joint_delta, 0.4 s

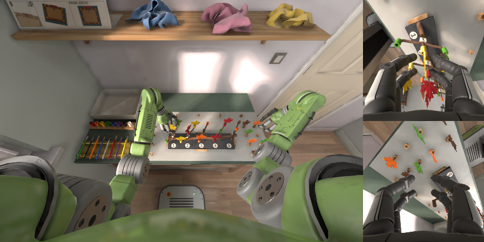R joints 43 18 40 54 134 147 -61, 488 -505 1024, 13 17 -98, -81 59 0, 34, tips 19 -25 146, 18 25 147, -18 25 146, -18 -25 146. L joints -8 -12 64 60 139 150 -66, 471 56 1020, -9 -32 -94, 94 -34 3, 26, tips 19 21 147, 18 -21 147, -18 -21 147, -18 21 147. Torso joints 827. Base. Head 0 57. Camera 104 -2 1661, 54 0 -84, 0 -100 0

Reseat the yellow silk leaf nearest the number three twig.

R500500500500500500500501t500500500i500500500m500500500r500500500 L501491550478466543475501t500500500i500500500m500500500r500500500 B500500500 E500500
